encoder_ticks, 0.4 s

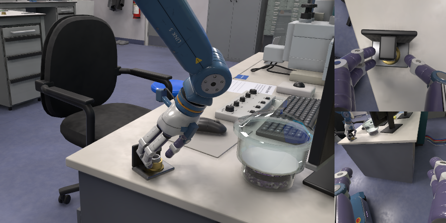R joints 122 45 75 49 -71 -34, 614 -329 218, 37 87 -34, 88 -44 -16, 126, tips 0 -75 146, 12 74 147, -12 74 147. L joints 107 28 63 136 55 27, 534 545 43, -26 38 -89, 91 41 -9, 48, tips 0 33 146, 12 -32 147, -12 -33 147. Torso joints 687. Camera 354 -76 384, 28 90 -35, 96 -28 4
3439,2556,2896,2607,1241,1660,126,0,-75,146,12,74,147,-12,74,147,3268,2363,2765,3592,2671,2359,48,0,33,146,12,-32,147,-12,-33,147,687

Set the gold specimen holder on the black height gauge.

3439,2556,2896,2608,1240,1660,126,0,-75,146,12,74,147,-12,74,147,3349,2328,2815,3598,2719,2377,48,0,34,146,12,-33,147,-12,-32,147,687
